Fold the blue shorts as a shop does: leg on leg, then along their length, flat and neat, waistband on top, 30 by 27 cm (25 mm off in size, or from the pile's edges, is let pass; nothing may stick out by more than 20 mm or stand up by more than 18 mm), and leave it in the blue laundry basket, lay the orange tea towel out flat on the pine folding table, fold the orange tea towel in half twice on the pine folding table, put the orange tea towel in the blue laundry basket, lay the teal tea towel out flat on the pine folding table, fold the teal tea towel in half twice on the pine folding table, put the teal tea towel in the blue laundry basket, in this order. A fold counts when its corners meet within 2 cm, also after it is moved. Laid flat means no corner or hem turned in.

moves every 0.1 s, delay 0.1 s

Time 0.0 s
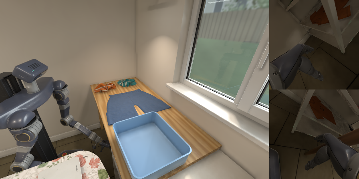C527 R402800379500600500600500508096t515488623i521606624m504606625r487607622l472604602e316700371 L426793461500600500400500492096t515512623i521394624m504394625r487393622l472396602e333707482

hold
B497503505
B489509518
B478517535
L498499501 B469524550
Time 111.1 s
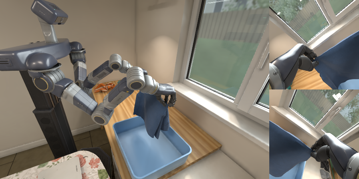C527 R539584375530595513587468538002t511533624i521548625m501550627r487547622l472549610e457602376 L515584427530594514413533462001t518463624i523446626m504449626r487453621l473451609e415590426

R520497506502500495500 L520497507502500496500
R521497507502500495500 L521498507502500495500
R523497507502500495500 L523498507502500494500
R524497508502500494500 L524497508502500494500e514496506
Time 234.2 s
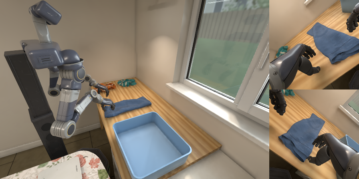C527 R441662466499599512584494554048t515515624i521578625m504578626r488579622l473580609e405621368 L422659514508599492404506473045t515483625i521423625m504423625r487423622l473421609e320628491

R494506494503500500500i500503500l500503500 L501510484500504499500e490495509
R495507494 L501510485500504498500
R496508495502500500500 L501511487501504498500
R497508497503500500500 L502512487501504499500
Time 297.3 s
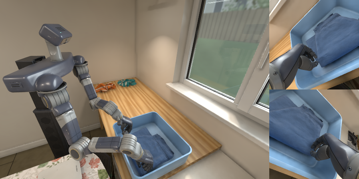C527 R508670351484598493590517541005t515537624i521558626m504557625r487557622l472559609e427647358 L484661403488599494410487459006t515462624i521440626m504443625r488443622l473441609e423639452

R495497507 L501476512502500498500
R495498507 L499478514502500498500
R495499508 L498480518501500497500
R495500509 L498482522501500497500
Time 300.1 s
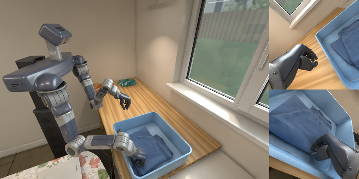C527 R500679360485599493590517541004t515535624i520553624m504554624r488556621l472559609e417653367 L482639438500600500409500458004t515462624i521444626m504443625r488443622l473441609e419645461

Rt501507498i500501501m500501501r500496500l501495500
Rt501509497i500499500
R498505500l500497500
Rt501508498
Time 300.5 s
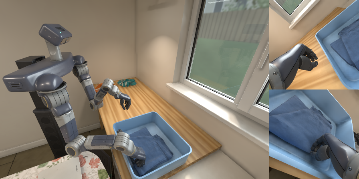C527 R500679361485599493590517541001t516537624i520553624m504553624r488552621l472554609e417653367 L482639438500600500409500458004t515462624i521444626m504443625r488443622l473441609e419645461

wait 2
Rt500506498
Ri500501501r500499500
Rt500505499
hold
R498505499t500504499l500499500
hold
Rt499503499
R500498500500500500500t499502499i501502501
R500492501
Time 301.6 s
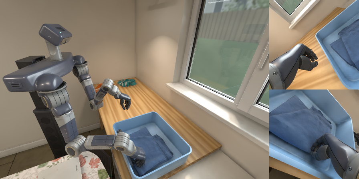C527 R500678360485599493590517541001t515537624i521553624m504554624r488551621l472553609e417653366 L482639437500600500409500458004t515462624i521444626m504443625r488443622l473441609e419645461

R499488501t500501500i500502501
R498484503499500501500m500501501
R497483507t500499501i500502501m500502501r500506500l500506500
R495485512i500502500
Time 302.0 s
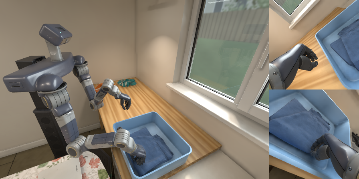C527 R500673362484598492589518541003t515538624i521555626m504555625r488552621l472554609e419652365 L482639437500600500409500458004t515462624i521444626m504443625r488443622l473441609e420645461

R492489516500500501500
R490494518
R490499518l500501500
R490504517
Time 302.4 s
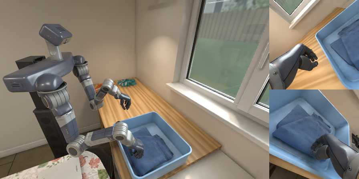C527 R497670368483598492589519541004t515537625i521556625m504556626r488557621l472558609e418653367 L482639437500600500409500458004t515462624i521444626m504443625r488443622l473441609e419645461

R491507515
R494504509
hold
hold
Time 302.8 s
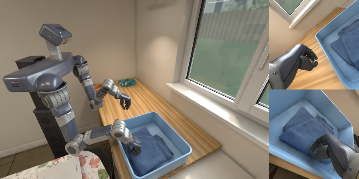C527 R494672373483598492589519541004t515537625i521557625m504556626r488557621l472559609e414654370 L482639437500600500409500458004t515462624i521444626m504443625r488443622l473441609e419645461

hold
R498504501
R497511501
R496515500
R495516500
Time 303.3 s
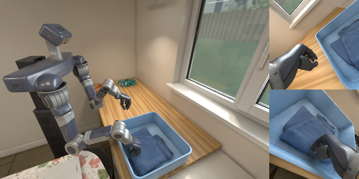C527 R493675373483598492589519541004t515537625i521557625m504556626r488557621l472559609e412655371 L482639437500600500409500458004t515462624i521444626m504443625r488443622l473441609e419645461

R496513500
R497508500
R497507500
hold
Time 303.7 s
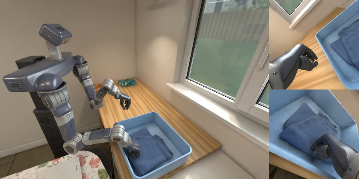C527 R493679373484598492589518541003t515537625i521555624m504555624r488557621l472559609e410655373 L482639437500600500409500458004t515462624i521444626m504443625r488443622l473441609e419645461

R497505500r500500501
Ri501503502m500503502
Rr500501501
R497506500i501504502m499504502
R497506500
Ri500505502m499504502
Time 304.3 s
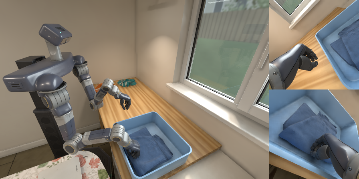C527 R493679373484598492590518541002t515537625i521554625m504555625r488557622l472559609e410655373 L482639438500600500409500458004t515462624i521444626m504443625r488443622l473441609e419645461

Rm500505502
R497505500i500506501
hold
Ri501506501m500505502
Ri501506502
hold
Rr500500499
R498500501 L499499502
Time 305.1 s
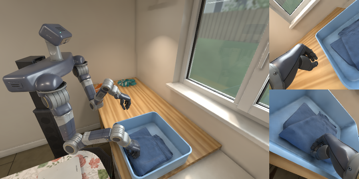C527 R493679372484598492589518541004t515537625i521556625m504556625r488557622l472559609e410655373 L482639437500600500409500458004t515462624i521444626m504443625r488443622l473441609e419645461

R500491503i500506502 L498499504
R501485505 L496499506e496502500
R500483507i500503500r500500501 L495499508e494502499
R496485511i500498499m500498499 L494498509e494502499
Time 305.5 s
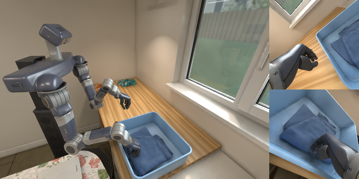C527 R493674374483598492589519541008t515537625i521561627m504560627r488557621l472559609e413655371 L482638439500600500409500458004t515462624i521444626m504443625r488443622l473441609e418646461

R493487515i500496499m500496499 L494498510e495502500
R492491517i500496499 L495498510e495502500
R491496517m500498499 L495499510e495502499
R490502517 L495499510e495502499
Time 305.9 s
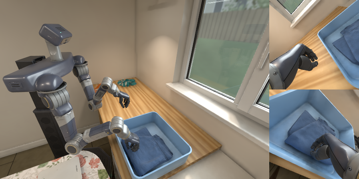C527 R491670380483598492589519541005t515537625i521557626m504557626r488557622l472559609e412655373 L480638443500600500409500458004t515462624i521444626m504443625r488443622l473441609e416647461

R490506517i500499500 L494498510e495502500
R492506513 L495498507e497501500
hold
L499500501
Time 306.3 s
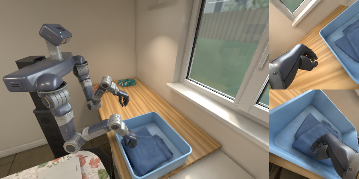C527 R488672386483598492589519541004t515537625i521556626m504556625r488557622l472559609e409656375 L478637446500600500409500458004t515462624i521444626m504443625r488443622l473441609e414647461

hold
hold
hold
R499501501
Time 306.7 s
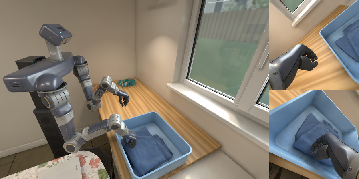C527 R487672386483598492589519541004t515537625i521556626m504556625r488557622l472559609e409656375 L478637446500600500409500458004t515462624i521444626m504443625r488443622l473441609e414647461

R497507500
R496513500
R496515500
R496515500
